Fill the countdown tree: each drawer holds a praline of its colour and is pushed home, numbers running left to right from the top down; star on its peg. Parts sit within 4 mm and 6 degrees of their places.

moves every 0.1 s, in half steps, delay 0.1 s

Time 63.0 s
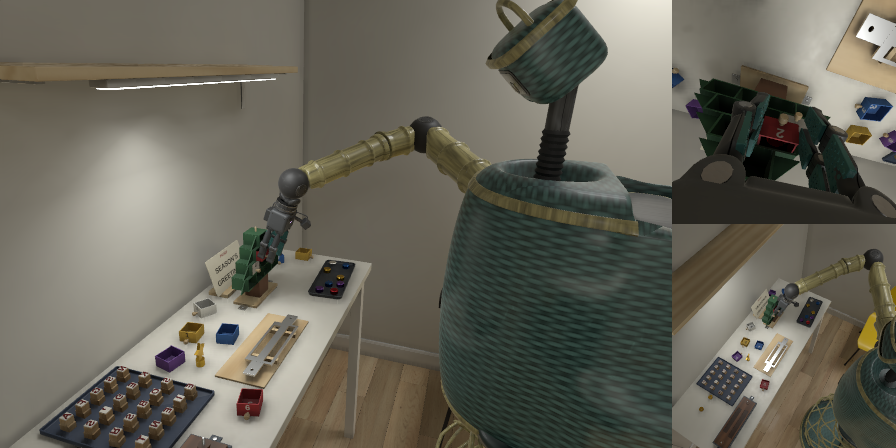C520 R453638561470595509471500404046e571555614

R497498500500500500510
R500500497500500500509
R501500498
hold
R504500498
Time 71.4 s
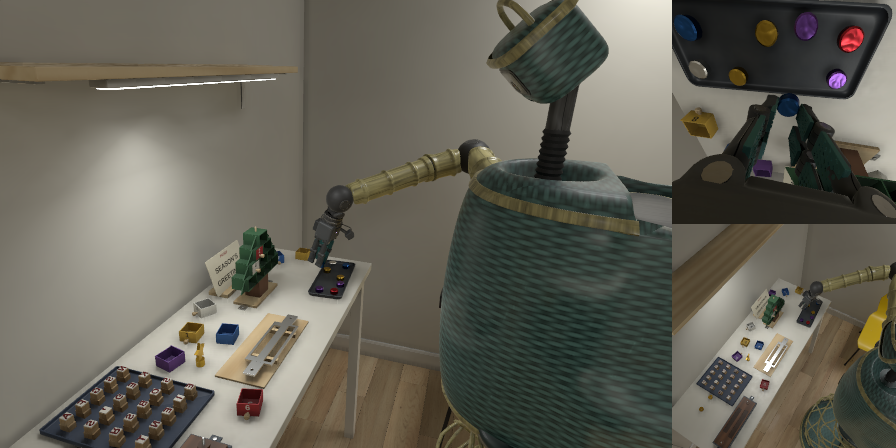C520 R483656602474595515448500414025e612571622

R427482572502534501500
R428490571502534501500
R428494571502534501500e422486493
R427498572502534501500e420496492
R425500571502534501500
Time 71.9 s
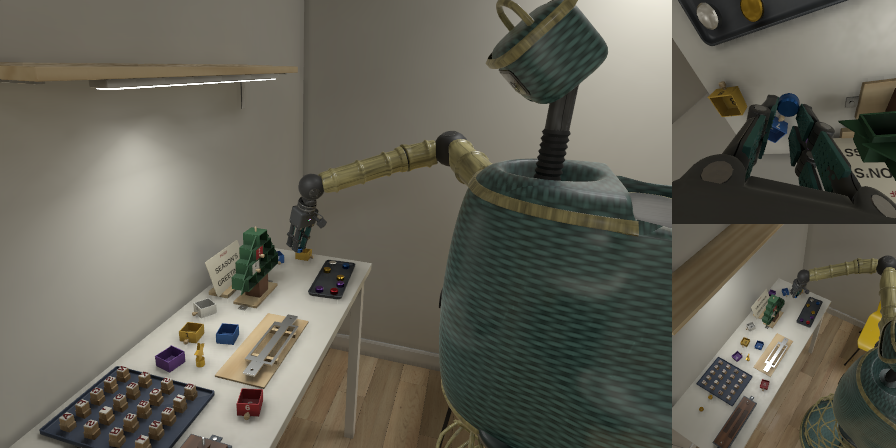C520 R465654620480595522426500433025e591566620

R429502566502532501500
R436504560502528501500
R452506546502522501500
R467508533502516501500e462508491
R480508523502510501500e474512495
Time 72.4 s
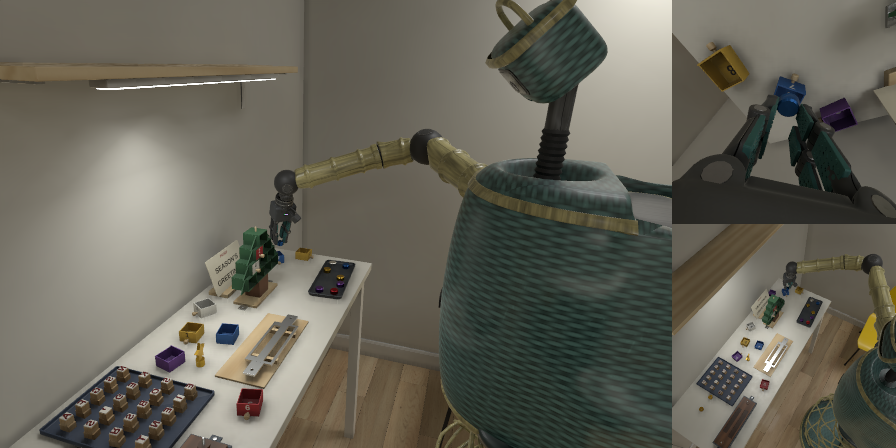C520 R449656635485595526412500453025e573566616

R487506513502506501500
R494506505
R497506500503502500500
hold
R500500500500500500500
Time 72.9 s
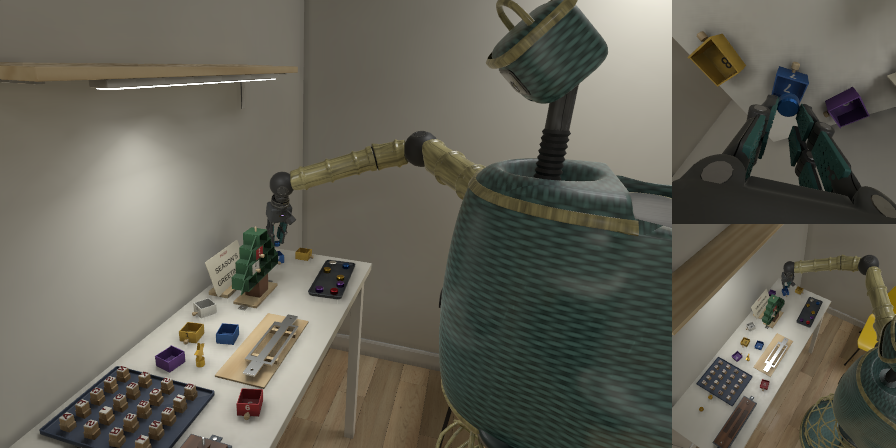C520 R448657636486595528411500455025e570567615

hold
hold
R496514505
R491530511500498500500
R493538512
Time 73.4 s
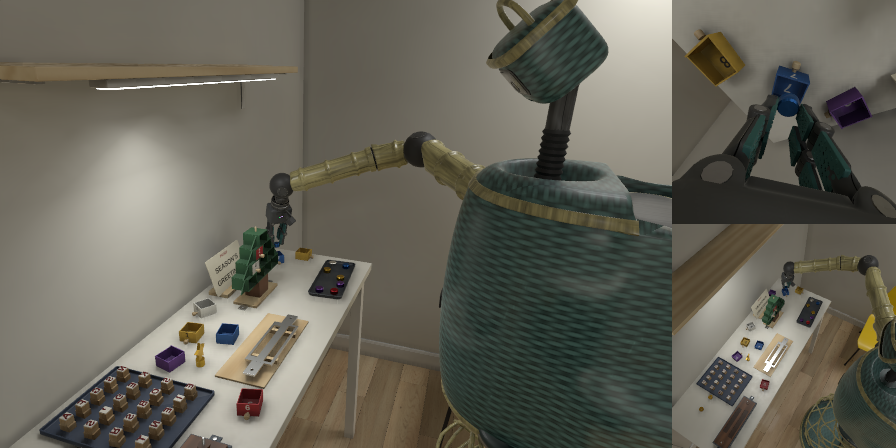C520 R447660638486595527411500454025e569568615

R497536508
R499526502
R500516497e497510500
R500510497e502510501
R501508498
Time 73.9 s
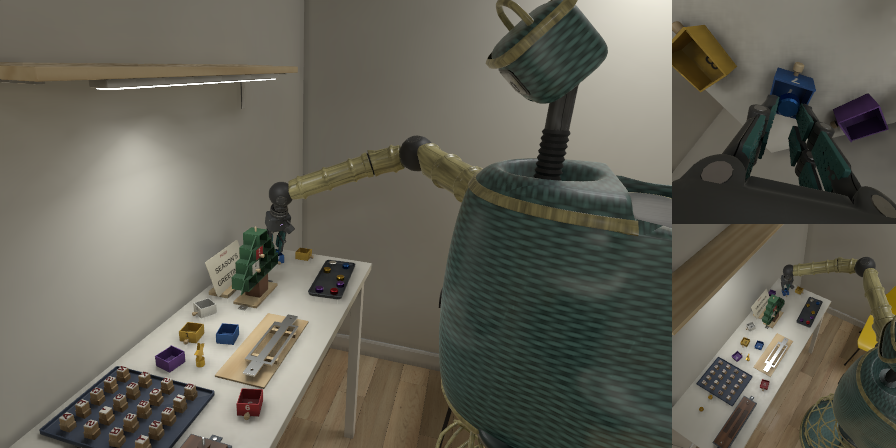C520 R447668639486595527411500454025e567571615

hold
R498498499500500500503
hold
R500498497500500500531
hold
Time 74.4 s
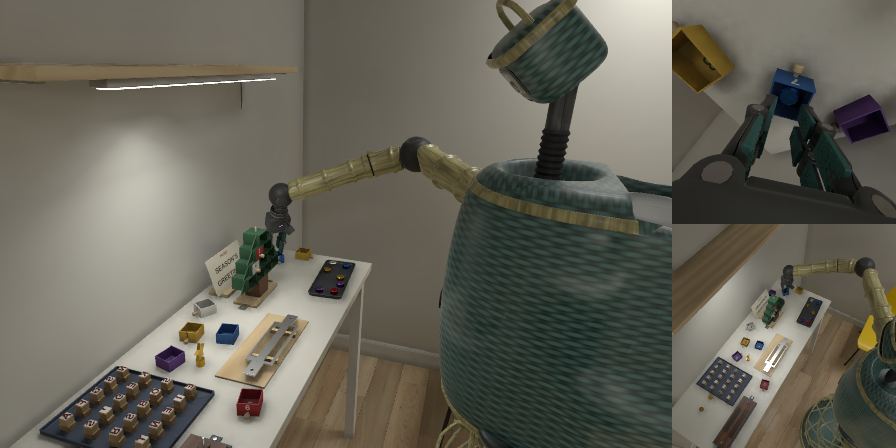C520 R447668639486595527411500454051e567571615

hold
hold
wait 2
R509510482
R518522463
R523526457
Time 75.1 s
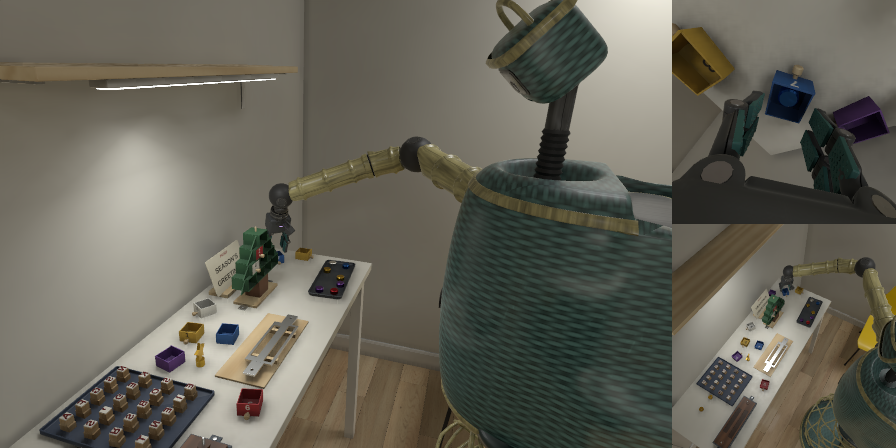C520 R449671635486595527411500454058e568571615

R522522459
R517518468e512506504
R513514477e512510504
R508510486
R503504490
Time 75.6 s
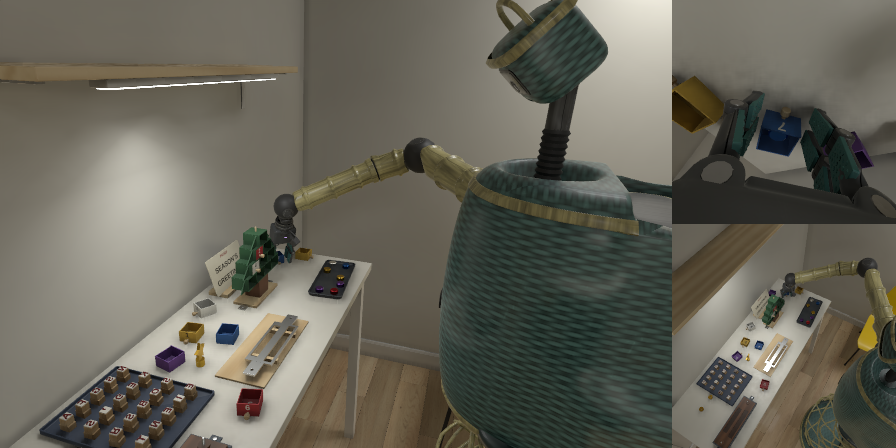C520 R453675628486595527411500454058e571573616

hold
hold
R500498500500500500485
hold
hold
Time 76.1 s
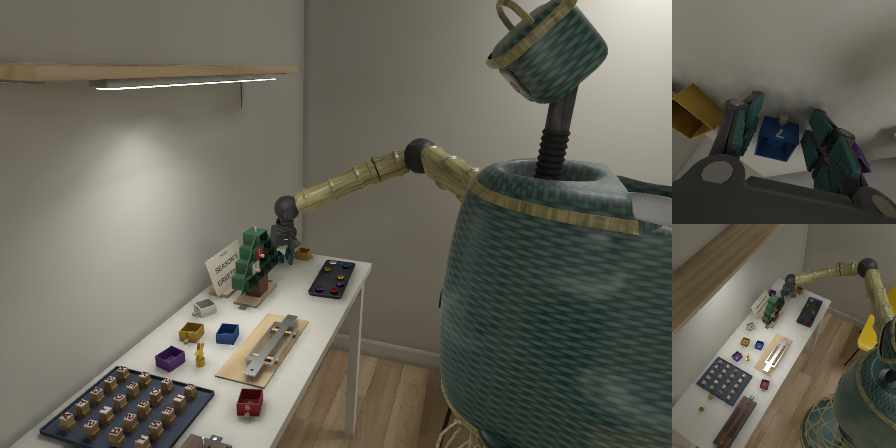C520 R453675627486595527411500454047e571573616

hold
hold
R500498497500500500496
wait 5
R501478498
R504454495502498501500
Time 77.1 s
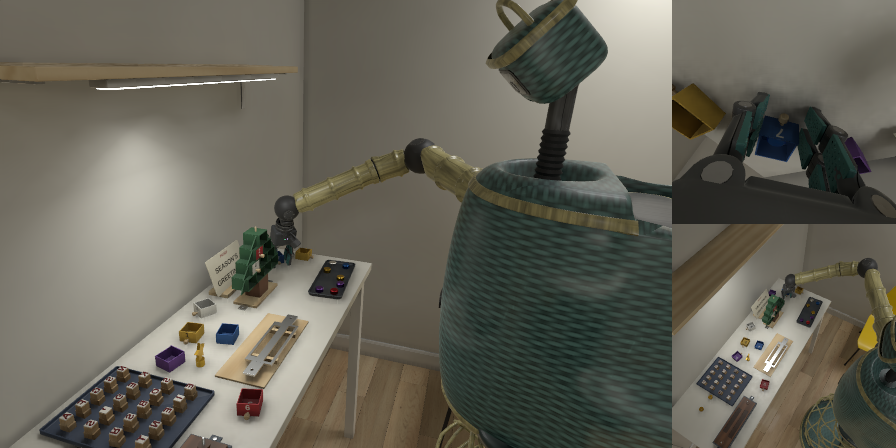C520 R453674627486595527411500454046e571572616

R514430485500496500500
R526422472500492500500e542470507
R543430455501486498500e561482512
R559450440501482498500
R566470430498480499500
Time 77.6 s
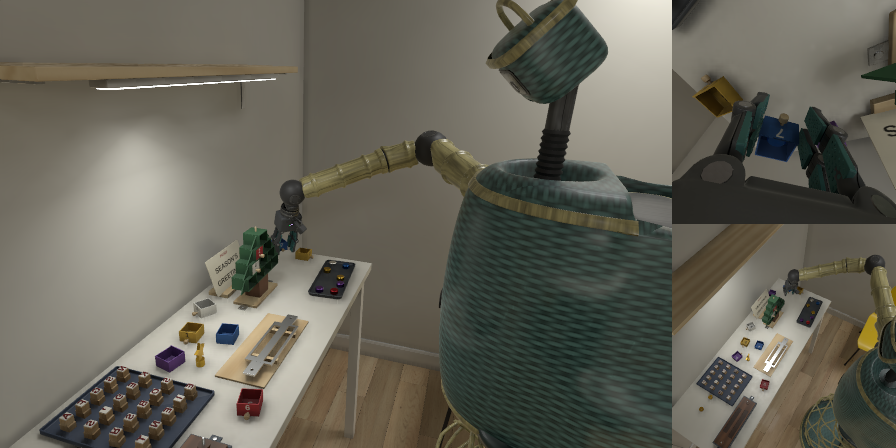C520 R460657619483595527415500447046e585566619

R570486425498480499500
R568496418498478499500e564508509
R562502414498476499500e551514506
R551504408500474497500
R539504404500474497500
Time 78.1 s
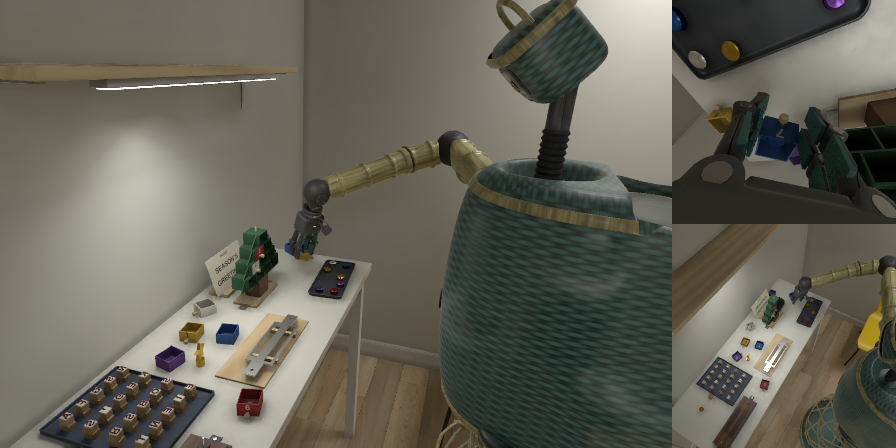C520 R479655596478595522430500429046e600567621

R521504397498474499500
R506504394500472500500e474496498
R491502394500472500500e454492495
R479502396498474499500e435490490
R468502397498474499500
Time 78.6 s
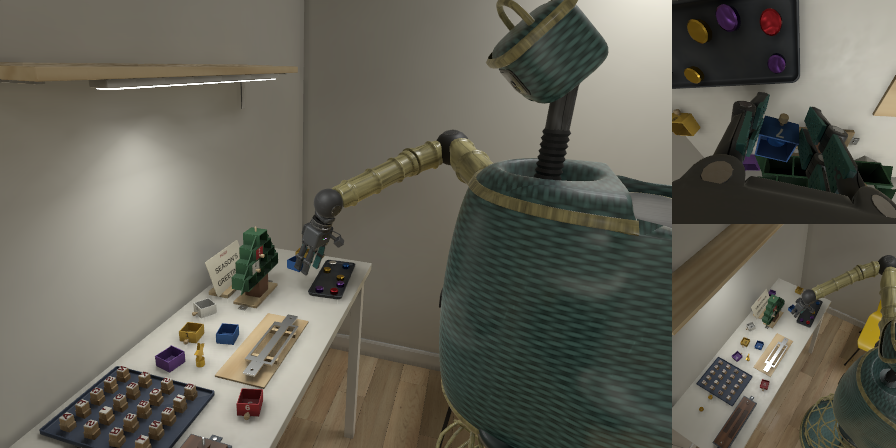C520 R480655570473595517448500415046e591564620

R461504399500476500500
R458502410499478502500
R455500420499478502500e423492479
R458500443500484500500
R464502465498490499500
